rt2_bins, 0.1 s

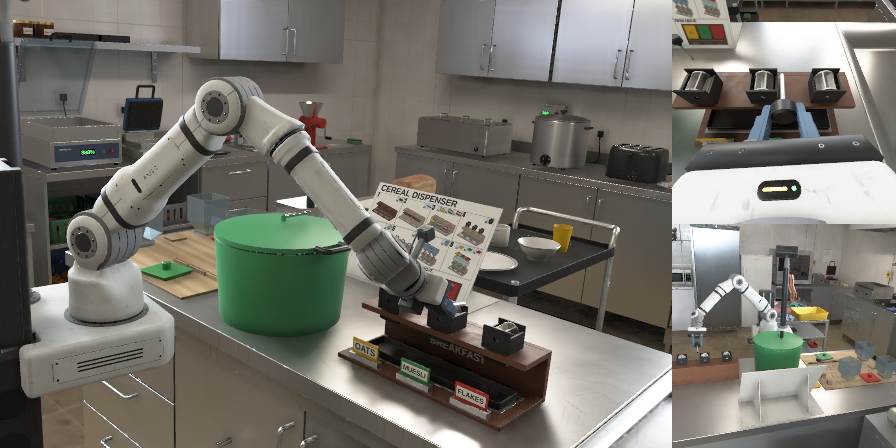R 521 -491 185, 80 10 -59, 19 -98 8, 34. Base. Camera -387 -1312 641, 60 76 -25, 79 -61 5

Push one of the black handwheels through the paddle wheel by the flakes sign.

0 121 114 122 132 120 126 255 128 128 128
